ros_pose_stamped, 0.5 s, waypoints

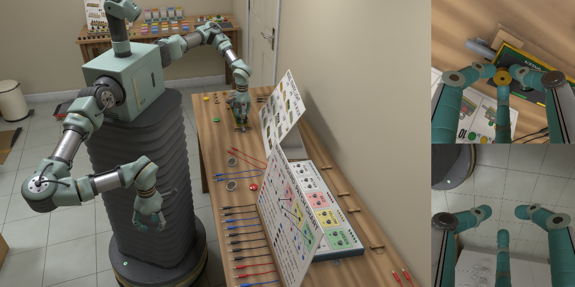R 302 -384 107, -2 -2 -100, 29 -96 1, 35, tips 0 -25 147, 22 13 147, -22 13 147. L 347 447 72, -1 -1 -100, -100 1 1, 20, tips 0 17 146, 16 -9 146, -16 -9 146. Base. Camera 838 -1031 1016, -33 74 -58, 93 37 -4
right_pose: {position: {x: 0.3024, y: -0.3837, z: 0.1074}, orientation: {x: 0.989, y: 0.145, z: -0.010, w: 0.009}}
right_gripper: {position: 0.0353}
right_thumb: {thumb_x: 0.0000, thumb_y: -0.0254, thumb_z: 0.1470}
right_index: {index_x: 0.0218, index_y: 0.0134, index_z: 0.1468}
right_middle: {middle_x: -0.0223, middle_y: 0.0131, middle_z: 0.1469}
left_pose: {position: {x: 0.3467, y: 0.4465, z: 0.0722}, orientation: {x: 0.704, y: -0.711, z: -0.001, w: 0.006}}
left_gripper: {position: 0.0200}
left_thumb: {thumb_x: 0.0000, thumb_y: 0.0170, thumb_z: 0.1464}
left_index: {index_x: 0.0162, index_y: -0.0092, index_z: 0.1460}
left_middle: {middle_x: -0.0161, middle_y: -0.0090, middle_z: 0.1462}
base: {forward: 0.0000, left: 0.0000, turn_left: 0.000}

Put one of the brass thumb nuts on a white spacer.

right_gripper: {position: 0.0351}
right_index: {index_x: 0.0220, index_y: 0.0133, index_z: 0.1470}
right_middle: {middle_x: -0.0223, middle_y: 0.0132, middle_z: 0.1470}
left_pose: {position: {x: 0.3481, y: 0.4459, z: 0.0734}, orientation: {x: 0.925, y: -0.380, z: 0.001, w: 0.002}}
left_gripper: {position: 0.0303}
left_thumb: {thumb_x: 0.0000, thumb_y: 0.0217, thumb_z: 0.1467}
left_index: {index_x: 0.0204, index_y: -0.0125, index_z: 0.1461}
left_middle: {middle_x: -0.0212, middle_y: -0.0115, middle_z: 0.1464}
